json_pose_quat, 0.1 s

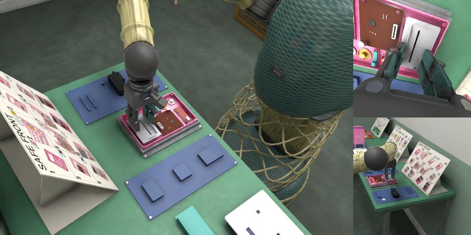R 693 -104 47, 0 0 -100, 100 -3 0, 38. Camera 1017 394 799, -43 -46 -78, -79 60 8
{"arm": {"position": [0.693, -0.104, 0.047], "rotation": [0.000, -0.718, -0.696, -0.001], "gripper": 0.038}}

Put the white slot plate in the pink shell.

{"arm": {"position": [0.694, -0.104, 0.046], "gripper": 0.033}}
